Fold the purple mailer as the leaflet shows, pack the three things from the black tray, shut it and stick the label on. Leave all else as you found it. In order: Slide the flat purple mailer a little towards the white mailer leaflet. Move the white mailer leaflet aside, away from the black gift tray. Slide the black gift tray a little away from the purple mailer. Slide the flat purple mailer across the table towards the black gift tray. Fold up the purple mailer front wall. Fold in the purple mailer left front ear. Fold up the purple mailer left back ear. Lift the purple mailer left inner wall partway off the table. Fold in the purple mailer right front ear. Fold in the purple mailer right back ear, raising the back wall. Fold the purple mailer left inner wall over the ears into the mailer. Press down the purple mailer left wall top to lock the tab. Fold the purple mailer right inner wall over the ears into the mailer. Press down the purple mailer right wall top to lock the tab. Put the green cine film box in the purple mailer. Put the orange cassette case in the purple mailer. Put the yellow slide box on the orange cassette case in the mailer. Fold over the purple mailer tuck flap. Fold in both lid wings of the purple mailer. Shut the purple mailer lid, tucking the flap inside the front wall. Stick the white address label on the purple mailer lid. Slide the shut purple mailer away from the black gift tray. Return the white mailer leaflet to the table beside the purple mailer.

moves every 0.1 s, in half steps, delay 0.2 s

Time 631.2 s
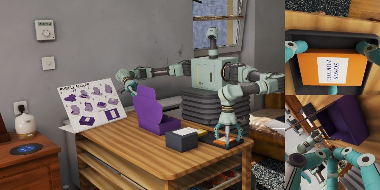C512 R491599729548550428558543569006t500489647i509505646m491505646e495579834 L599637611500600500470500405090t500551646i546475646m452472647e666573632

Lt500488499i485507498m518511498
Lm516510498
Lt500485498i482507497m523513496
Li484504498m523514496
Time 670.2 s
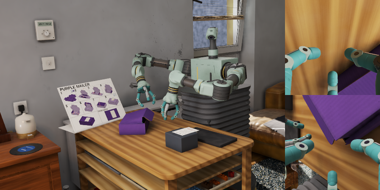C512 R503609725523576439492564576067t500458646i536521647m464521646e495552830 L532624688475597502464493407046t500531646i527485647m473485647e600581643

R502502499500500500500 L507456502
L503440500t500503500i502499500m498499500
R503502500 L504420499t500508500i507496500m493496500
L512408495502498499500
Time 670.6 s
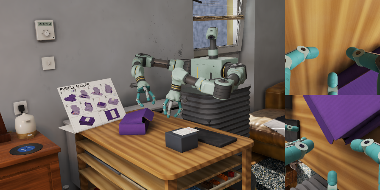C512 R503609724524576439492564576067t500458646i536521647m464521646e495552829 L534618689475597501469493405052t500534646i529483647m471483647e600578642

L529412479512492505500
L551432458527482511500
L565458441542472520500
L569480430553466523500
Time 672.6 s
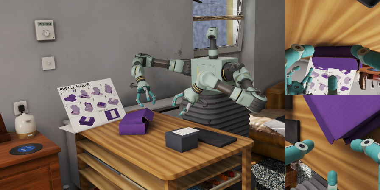C512 R503609724524576439492564576067t500458646i536521647m464521646e495552829 L548609669446576537499543410067t500541646i536479647m464479647e641597634

R501502502
hold
Rt500501500m501500500 L498500501500502500500
R504504502502516499500 L471500490495508507500
R508506501502536499500 L435498478487518513500
R510510500502554496500 L406498468483526520500
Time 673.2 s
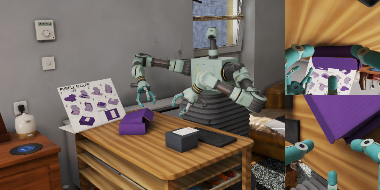C512 R504609724523576439493564577067t500459646i536521647m464521646e495552829 L547609668446576537498542409067t500541646i536479647m464479647e640596634

R509514495501562494500e505476493 L393498464478530523500
R502518490499564493500e497502487 L387498461476530525500
R493520479499568493500e490518469 L383498459475532526500
R485520473499570493500 L377496459473532527500
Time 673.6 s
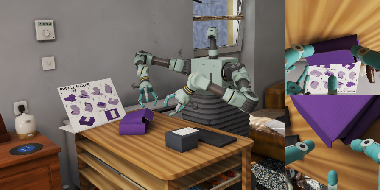C512 R504611724507576436515563576066t500459646i536521647m465521646e496548830 L533608664444573538482533408067t500541646i536479647m464479647e631596635

R480518470498570494500 L374498461473534527500
R481514474499560496500 L374502467472534529500
R488508482499540498500 L373506481473534530500
L372512497473534530500
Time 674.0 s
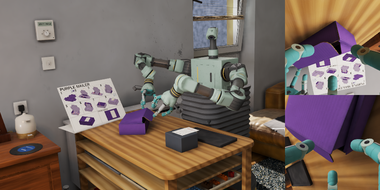C512 R501614720486577437544562565066t500459646i536521647m465521646e495551824 L513608657440570539460516410067t500541646i536479647m464479647e616593638

L373518519473534530500
L383524534473532527500
L407522538478526521500
L436518530484518516500
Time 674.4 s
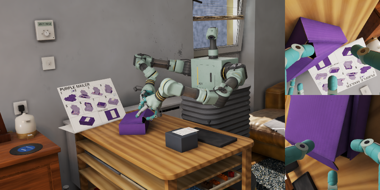C512 R499614718478576439553562559066t500459646i536521647m465521646e494552819 L491609656437566541442496418067t500541646i536479647m464479647e598590646

L467510517
hold
hold
L501500502
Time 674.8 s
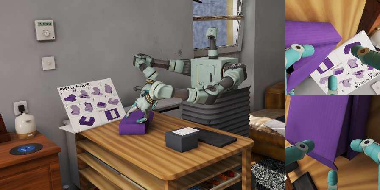C512 R499614718478576439553562559066t500459646i536521647m465521646e494552819 L481612661436564542435484426067t500541646i536479647m464479647e586588654

hold
hold
R500502487500502500500 L504500515
R500504472 L506502529
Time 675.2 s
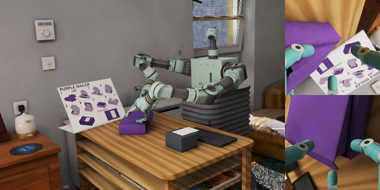C512 R499614718478576439552562559066t500459646i536521647m465521646e494552819 L480612661436564542435484426067t500541646i536479647m464479647e585588655

R500504459 L508502540
R498504457 L506504542500502500500
R500500469 L504502530
Ri499499500 L505500519500500500500
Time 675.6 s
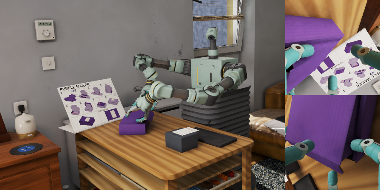C512 R499615714478577440553561558066t500459646i536521647m465521646e493552816 L481612665436564542435484426067t500541646i536479647m464479647e586589655

R505494496497492497500i497496500 L517496512500494497500i498497500
R507490502495486494500i495494500 L533492509501486492500
R512484508494478487500i494493500 L549488506501478486500i496494500e535504473
R516480510494472484500i493492500 L562486506503472482500i495493500
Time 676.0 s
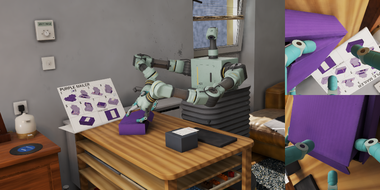C512 R499614712479577440553561559070t500459646i540525647m465521646e493552812 L482612667436565541436483425068t500541646i540486646m464479647e587590654

R518476509495468481500i492492499e504492533 L569484505503468479500i495491501
R516474507493466479500i491493499e503496529 L575484506504466476500i494490501
R515472503492464478500i491493499 L578482506505462475500i494489501
R514472501494462477500i491492499 L580482506507460474500i494488500
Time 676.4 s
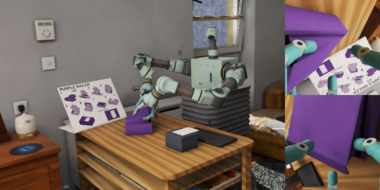C512 R501611713495577437550557566069t500459646i539523647m465521646e494551818 L491610667437571531447489416067t500541646i539487646m464479647e595591648

R513470497495462475500i491492499 L582482505508460472500i494488500
R512472493495460475500i491492499 L582484505511460473500i494487500
R514472489495462475500i490492499 L579484505512460474500i494487500
R516474484498462476500 L578486506512460474500i493486500
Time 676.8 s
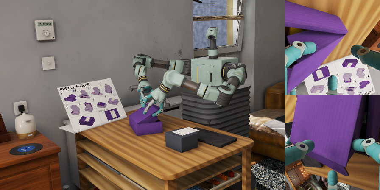C512 R503606714520575437542551575068t500459646i537522647m465521646e494554821 L505607666443580518467498405067t500541646i538484646m464479647e603586642

R516476482499466477500 L572486505512462477500i493486500
R516478479499468480500 L566488505512466480500i493485500
R515482480500472482500i490492498 L558490504512470483500i493486499
R515484480500476484500i490491498 L548492504511474485500i493486499
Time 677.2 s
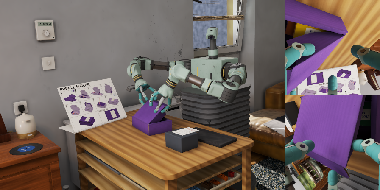C512 R505602712540572443534546582067t500459646i537522647m465521646e492558815 L517605665451586512488507401067t500541646i537480647m464479647e609582639

L532494507
R512494490
R511496494497496497500 L506498508
R510498497i491491499
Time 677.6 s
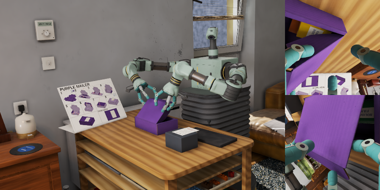C512 R506601710550570448528543586066t500459646i536521646m465521646e492559810 L524604665455589510499511401067t500541646i535479646m464479647e611580638

hold
Li495489500
R508502501497496500500i491491499 L501502504
R506504508497496503500 L506504501501496502500
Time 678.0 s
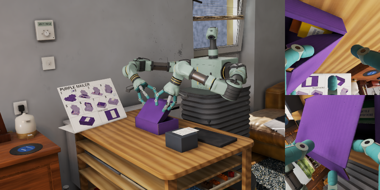C512 R506600710550569448528543586066t500459646i536521646m465521646e492559809 L524604665456589510499511401067t500541646i535478646m464479647e611580637

R503506513495496507500 L510506500
R501506520495496507500 L513508497
R504504520508504509500t500497500i495494499m497501500 L516506492
R510500518530518509500i497495499m497502500 L522504482
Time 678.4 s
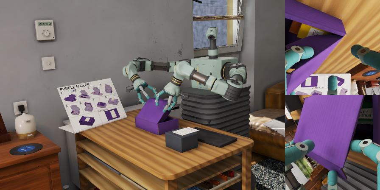C512 R506601711550570449526545586064t500459646i534519647m465520646e492559810 L525604665455589510500511401067t500541646i533476647m464479647e612580637

R517496512552534509500t500495500i501498499m495504500 L495498475497512500500t500492500i498506500m508504500
R525494508565544509500i502500499m497502500 L449488472492536496500t500490500i500510500m509505500
R525494505570548509500t500495500i507505500m496503500e533396421 L401488484484562493500t500495500i500511500m505503500
R523496502571548511500i508508501 L370498503477582491500t500496500i498507500m504502500
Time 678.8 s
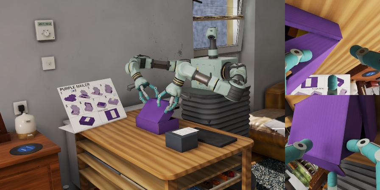C512 R508601714540582459536527589069t500455646i533516646m460523646e494549808 L525604661456589511495510401057t500535646i531477647m469482647e613580637

R520496499571548511500t500495500i510509501m495503500 L367520527474592490500i497504500
R522496495571548511500t500496500m496502500 L376538548471598490500t500500501i499501500m501501500
R524496491571548511500 L390556562472598492500t500496499i495503499m506504498
R524498485570548512500 L405568571472596492500t500499500i498501500m501501500
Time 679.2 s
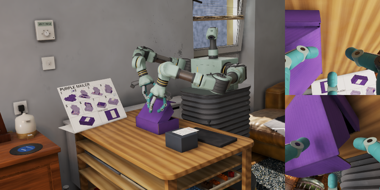C512 R511601715528595486559494580085t500449646i543524647m456526646e501535793 L504606664469593518449500414049t500532647i529483647m473484647e591570648

R526500478559540511500 L419578572478580492500
R531502469536528509500 L438588572485552497500
R531508472510514515500t500503500i497499500m503498500 L461582563492526499500
R526518481487506529500t500509499i489494498m511493499 L490566547
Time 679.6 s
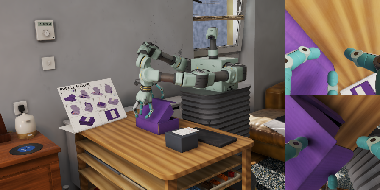C512 R514600713523597512576475560088t500448646i545526647m455526646e508530777 L491616673482597518417495444045t500531646i527484646m474485647e575568664

R518526493474500540500t500518498i478487496m522487496 L509540529
R511528501466500549500t500530492i465479487m536479487 L513520515
R508526501464500548500t500499501i503502501m497501501
R504522499468500540500t500489503i515508504m484508504
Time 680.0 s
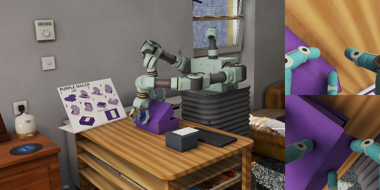C512 R517604710504600504581495558044t500467644i525514643m476515643e511525775 L489626681483597517414493450046t500531647i527484647m474485647e570574670

R502520499474500532500t500486504i520511506m477512507 Lm499499500
R500518497478500526500t500497501i507504502m485507503
R500516497481500524500t500503500i496497500m502497501
R500514497481500524500t500512498i482489496m519487496
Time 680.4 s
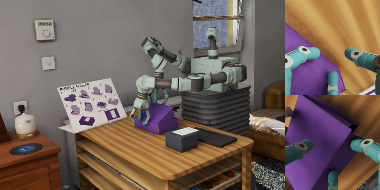C512 R516607709483598488580521557071t500458647i537522647m461524647e513521779 L489627681483597517414493450046t500531647i527484647m474485647e570574670

R499514498484500524500t500520494i472483490m530480489
R496514498484500524500t500528489i464478481m539475480e516484492 Lm499497500
R494516499482500525500t500521493i475484487m528481486 Lm498494500
R496520501482500528500t500489506i516507508m486504507 Lm497493501
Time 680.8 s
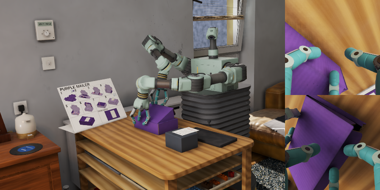C512 R516608708471593479576536555022t500479641i513509639m485512640e514519778 L489627681482597517414493450043t500531647i527486646m474490646e570574670

R501528502480500529500t500482509i526512514m474511514 Li499497500m496492502
R501534502480502529500t500482507i530514513m470512513 Li499496500m496490502
R503534500480502527500t500495501i524509506m472507508 Lm495489503
R503530500484502521500i515504502m476502505 Li499495501m495488503
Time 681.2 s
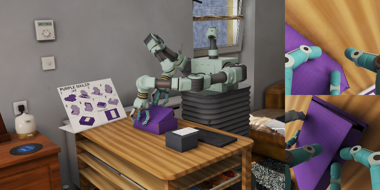C512 R516611709457585469569553550044t500468647i526517647m481519645e517517775 L489626680482597517414493450043t500531647i527487646m474491645e570574671

R503524500489502515500t500502499i499499499m480498503 Li499494501m495487503
Ri491495498m490496501 Lm496488502
Ri488494498m497493500 Lm497489502
Ri489494498m502492500
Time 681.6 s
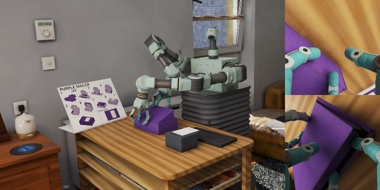C512 R517615709450579464564562546063t500469647i535520648m459523649e518519771 L489626681482597517414493450046t500531647i526484647m473485646e570574670

R499502498i491494498m506492499
Ri492495498m509493498 Li501499499
Ri495496498m510493497
Rm511493497 Lm498492501
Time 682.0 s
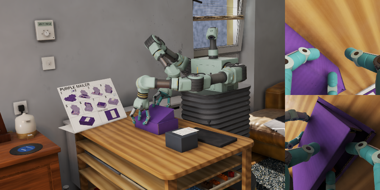C512 R517615709450578463563562546055t500469647i526516647m460519649e518520770 L489626681482597517414493450047t500531647i526483647m472484647e570574670

Rm511494497 Li501500500
Ri500498500m510494498 Lm499492500
R494510505497500505500m509495498
R494520508493496511500i501499501m506496499e498512488 Li501500501
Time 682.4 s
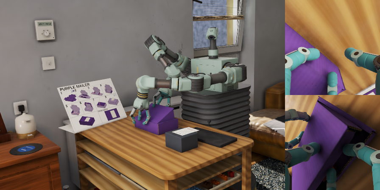C512 R517615709449578463563562546046t500468647i523514645m470516647e518520770 L489626681482597517414493449047t500531647i526483646m472484647e570574670

R496530511t500504499i498498500m505498499e497516484 Lm499493501
R499532508497498505500t500508497i494496498m508496497 Li500501500
R501526507t500509497i493495497
Rt500506498i495495498m504497498 Lm500493501
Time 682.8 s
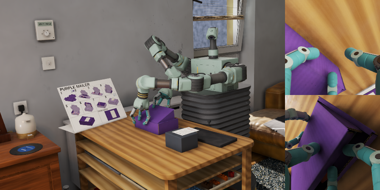C512 R517617710447575460560566545042t500469647i522515646m475515646e518521769 L489626681482597517414493449048t500531647i527483647m472484647e570574670

R499508506506502495500t500503499i499497499m500498499
R501504507513502487500t500500501i504499501m497500501
R502502506518502478500t500492501i513504502m489504502 Lm500494501
R502502506520502473500t500491501i514505502m488505502
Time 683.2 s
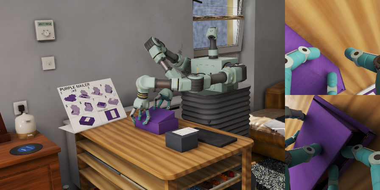C512 R517620710448576461560565546037t500471646i519514645m479514644e518523767 L489626681482597517414493449047t500531647i527484646m473483647e570574670

R502500506521500472500t500491500i514505501m488504501 Lm500495501
R504500505521500472500i510503500m491503501e474510532
R504506505528500464500t500499500i508503500m493502501 L499498498
R505512503535500455500i502501500 L492486491m500496500
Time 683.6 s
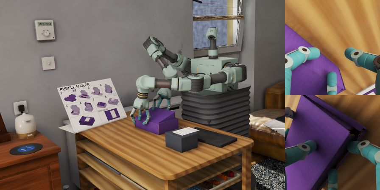C512 R518620712461587471570548553063t500460647i534520647m466520646e515522773 L489626681482597517414493450047t500531647i527484646m473482647e570574670

R505516503542500447500t500507499i491495498m508495498 L511462475m500498500
R504518502542500441500t500506499i489495499m510495498 L544436459m500503499
R506518501538500448500t500506499i490495499m510495498 L576422445m500505499e566466417
R507514499530500457500t500498501i503502501m498502501 L598422440
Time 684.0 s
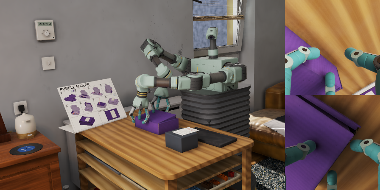C512 R519622713482598488578522559059t500462646i533518646m467518646e511525775 L489623679483597517414493450048t500531647i527484646m473479647e569572672

R507510499518500472500 L611432442
Rt500496501 L620446445
R507512502505498493500t500496501 L624460446
L627470447
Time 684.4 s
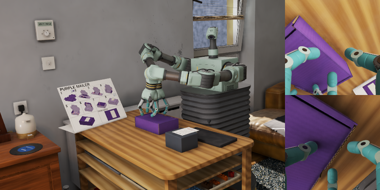C512 R520622713505600503580495559058t500463646i532519646m468519647e508533774 L506610668482597517414493450047t500531647i527484646m473484647e586566652

L612478457
Rt500496501 L591486466
Rt500496502 L557492481
L528498490
